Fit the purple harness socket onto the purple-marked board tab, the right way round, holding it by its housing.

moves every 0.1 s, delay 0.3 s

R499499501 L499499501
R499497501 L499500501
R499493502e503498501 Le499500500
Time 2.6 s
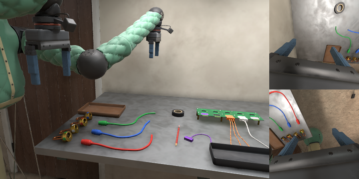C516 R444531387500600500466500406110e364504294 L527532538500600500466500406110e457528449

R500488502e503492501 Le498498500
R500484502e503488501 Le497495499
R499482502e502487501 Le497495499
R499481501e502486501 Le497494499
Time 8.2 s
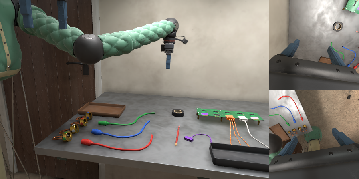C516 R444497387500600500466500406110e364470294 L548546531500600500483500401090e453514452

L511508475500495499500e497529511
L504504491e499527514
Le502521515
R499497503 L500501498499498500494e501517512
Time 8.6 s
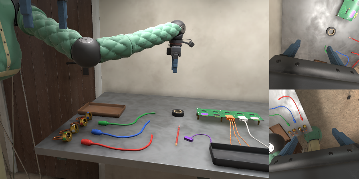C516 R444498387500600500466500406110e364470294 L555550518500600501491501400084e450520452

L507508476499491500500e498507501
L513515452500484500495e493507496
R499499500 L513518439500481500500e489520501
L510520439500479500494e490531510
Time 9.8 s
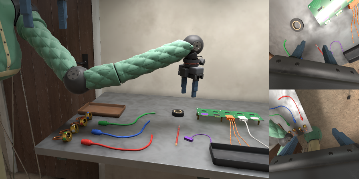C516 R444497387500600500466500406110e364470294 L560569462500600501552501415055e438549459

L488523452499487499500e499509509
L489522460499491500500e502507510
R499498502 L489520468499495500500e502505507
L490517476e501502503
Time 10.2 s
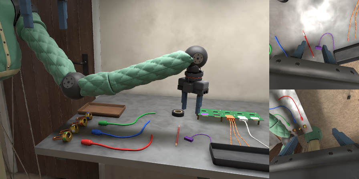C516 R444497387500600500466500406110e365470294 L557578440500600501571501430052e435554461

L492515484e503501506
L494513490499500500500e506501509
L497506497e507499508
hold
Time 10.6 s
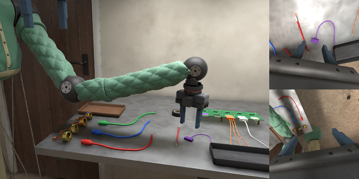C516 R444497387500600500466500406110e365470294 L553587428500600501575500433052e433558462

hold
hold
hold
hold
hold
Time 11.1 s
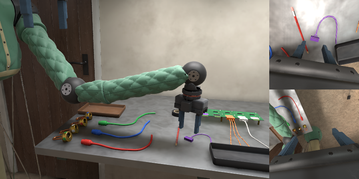C516 R444497387500600500466500406110e364470294 L552589427500600500575500433052e433559464

hold
L502501503500500500494
L503506505
L504512506500501500500
L503516505499502500500
L502516504
L500514503500501500500
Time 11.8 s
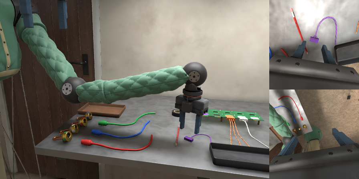C516 R444497387500600500466500406110e365470294 L553591428500600500575500433046e434559465

L499510502
L499507502
L499503501
hold
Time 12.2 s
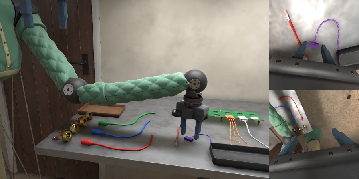C516 R444497387500600500466500406110e364470294 L554598429500600500573500432046e434560467

hold
L500498502500500500460
L500498502500500500460
L499498502500500500460
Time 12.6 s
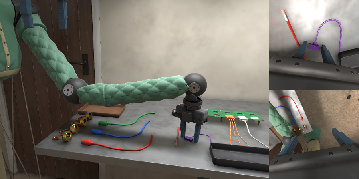C516 R444497387500600500466500406110e364470294 L554599428500600500573500432046e434561467

L499499501
hold
hold
hold
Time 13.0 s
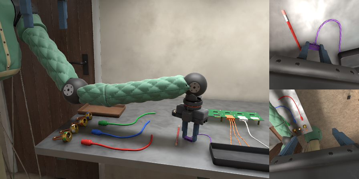C516 R444497387500600500466500406110e364470294 L554599429500600500573500432031e434561467

L499491501
L500483502500502500500
L502477503500511499500
L503477505500520500500
L504480506500526500500
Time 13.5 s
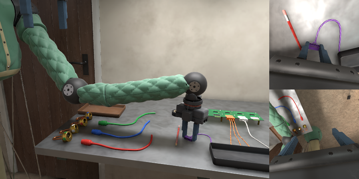C516 R444497387500600500466500406110e364470294 L554596429500600500572500431031e434560467

L506483506499529500500
L507487507500529501500
L508488508500530500500
L508491509500529500500
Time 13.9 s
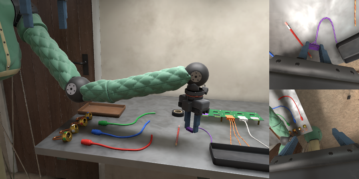C516 R444497387500600500466500406110e364470294 L556589430501600500545500411031e438559470

L509493510499530500500
L510494510500530500500
L511496511500530500500
L510496511500529500500
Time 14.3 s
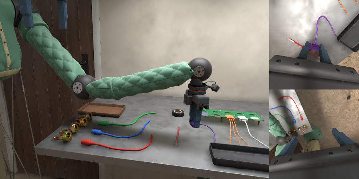C516 R444497387500600500466500406110e364470294 L560585433500600500504500400031e443558477

L510498512500529500500
L510499512500530500500
L510499511500530500500
L509498511500529500500
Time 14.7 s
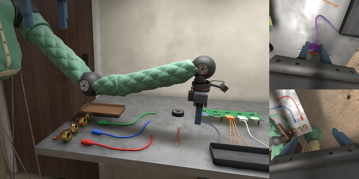C516 R444497387500600500466500406110e364470294 L565585438501600501462501408031e449556484

L509499512499529500500
L509500513499529500500
L509500512500530501500
L508500512500529500500
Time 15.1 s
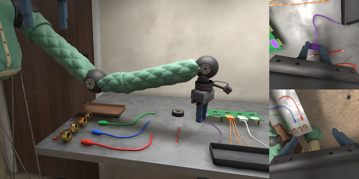C516 R444497387500600500466500406110e364470294 L569585442501600501427501432031e453554491

L508500512500529500500
L508501513500529500500
L508500513500530500500
L508501515500529500500
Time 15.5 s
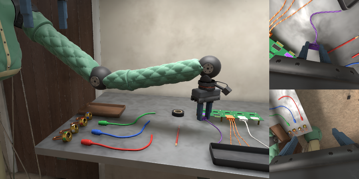C516 R444497387500600500466500406110e364470294 L573586446500600501405501468031e457551497

L508502517500528500500
L509502520500521500500
L508502521499513500500
L506500520499506500500
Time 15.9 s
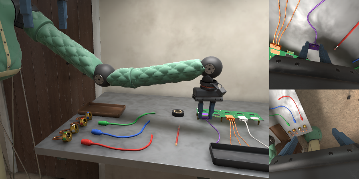C516 R444497387500600500466500406110e364470294 L577587452500600501401500510031e461549504

L503500516
L501499508
L500499504
hold
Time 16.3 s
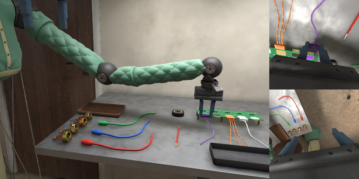C516 R444497387500600500466500406110e364470294 L579588459500600500402500522031e462549509

hold
L500501503
L501504504
L502506506501499500500
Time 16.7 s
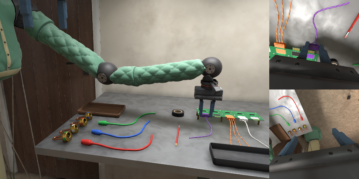C516 R444497387500600500466500406110e364470294 L580588460500600501402500522031e463548509

L502505506
L502503506
L501501506
L500500507
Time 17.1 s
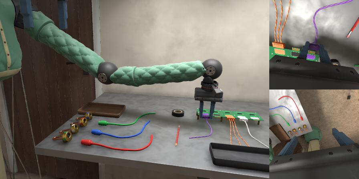C516 R444497387500600500466500406110e364470294 L581591462500600502402500521031e463548510

L500499506
L500498506
L500498505
L500499505
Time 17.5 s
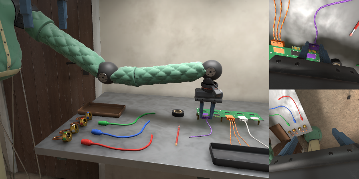C516 R444497387500600500466500406110e364470294 L581592464500600502402500521031e463548511

L500498506
hold
hold
hold
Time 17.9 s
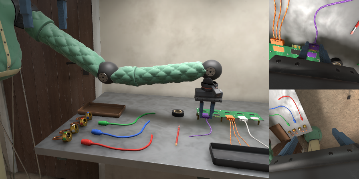C516 R444497387500600500466500406110e364470294 L582592465500600501402500521031e463548512

L501498507
R499498502 L501498510
L502498512
L502498513
hold
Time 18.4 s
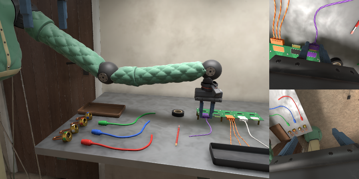C516 R444497387500600500466500406110e364470294 L582591465500600501402500521031e463548512

hold
L502499511
hold
L501499508
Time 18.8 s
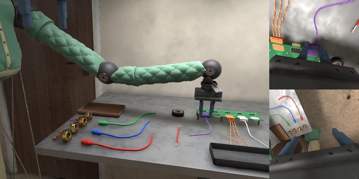C516 R444497386500600500466500406110e364470294 L582591466500600500402500521032e463548513

L500499503
L499499500
L499498498
R499499501
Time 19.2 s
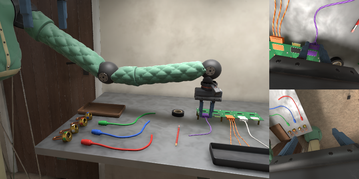C516 R444497387500600500466500406110e365470294 L582591466500600500402500521031e463548513

L499498500
L498498498
hold
L498498498499500500511
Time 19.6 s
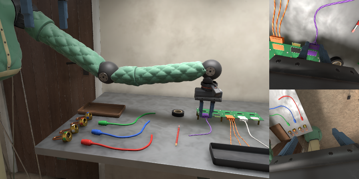C516 R444497387500600500466500406110e364470294 L582592466500600502402500521031e463548512

R499498501 L499498499
L499498501
hold
L499498504
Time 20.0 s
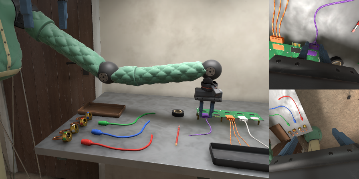C516 R444497387500600500466500406110e364470294 L582592466500600502402500521031e463548512

L499491503
L498481502500500500518
L495468499
L490459497500500500519
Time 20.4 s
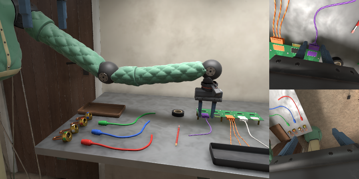C516 R444497387500600500466500406110e364470294 L582591466500600502402500521042e463548512

L485453494
L480454492
L478461491e499498490
L479467492e499498489
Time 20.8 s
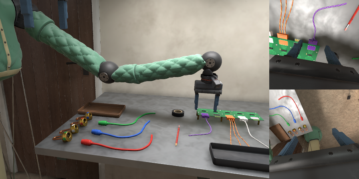C516 R444497387500600500466500406110e364470294 L579578465501600502402500521080e464548513

L481476493e500498492
L484481494e503495499
L491490497e504494501
Le504492499
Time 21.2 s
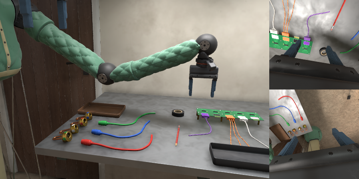C516 R444497387500600500466500406110e364470294 L571562461501600501402501521080e462550512

hold
hold
hold
hold
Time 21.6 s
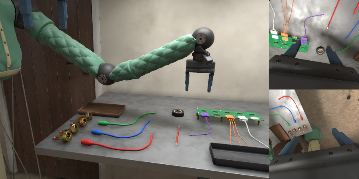C516 R444497387500600500466500406110e364470294 L568559460500600502402500521080e462550513

L498499501
hold
hold
hold
hold
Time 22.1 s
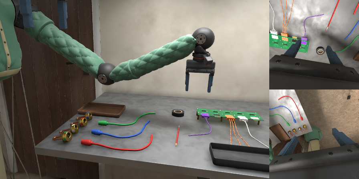C516 R444497387500600500466500406110e364470294 L568559460500600502402500521080e462550513

hold
hold
hold
hold
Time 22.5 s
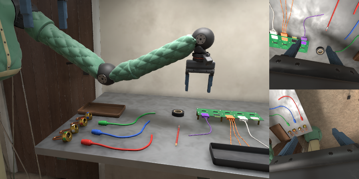C516 R444497387500600500466500406110e364470294 L568559460500600502402500521080e462550513

hold
hold
hold
hold
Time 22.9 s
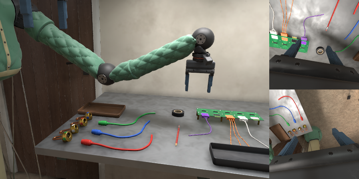C516 R444497387500600500466500406110e364470294 L568559460500600502402500521080e462550513

done
